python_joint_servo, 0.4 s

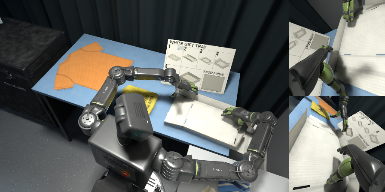R joints 75 67 -60 66 122 -85 -68, 505 -407 847, 6 17 -98, 37 91 18, 96, tips 15 -13 123, 21 106 124, 4 106 125, -12 107 122, -28 105 102. L joints 96 11 -87 79 -98 60 -159, 537 -96 858, 0 0 -100, -64 77 0, 96, tips 16 36 106, 21 -130 107, 4 -131 108, -13 -131 104, -31 -125 83. Torso joints 231. Base. Camera -324 -269 1892, 56 29 -78, 48 -88 1
right.servo_j([1.317, 1.162, -1.051, 1.158, 2.132, -1.484, -1.182])
right.gripper.move(0.096)
right.move_thumb(0.015, -0.013, 0.123)
right.move_index(0.021, 0.106, 0.124)
right.move_middle(0.004, 0.106, 0.125)
right.move_ring(-0.012, 0.107, 0.122)
right.move_little(-0.028, 0.105, 0.102)
left.servo_j([1.683, 0.191, -1.522, 1.380, -1.703, 1.049, -2.770])
left.gripper.move(0.096)
left.move_thumb(0.016, 0.036, 0.106)
left.move_index(0.021, -0.130, 0.107)
left.move_middle(0.004, -0.131, 0.108)
left.move_ring(-0.013, -0.131, 0.104)
left.move_little(-0.031, -0.125, 0.083)
torso.move(0.231)
base.move(0.000, 0.000, 0.000)

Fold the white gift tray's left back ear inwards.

right.servo_j([1.346, 1.082, -1.092, 1.108, 2.026, -1.590, -1.282])
right.move_thumb(0.015, -0.012, 0.123)
right.move_index(0.021, 0.106, 0.125)
right.move_ring(-0.012, 0.107, 0.121)
left.servo_j([1.660, 0.290, -1.525, 1.379, -1.693, 1.044, -2.821])
left.move_index(0.021, -0.131, 0.106)
left.move_little(-0.031, -0.125, 0.084)
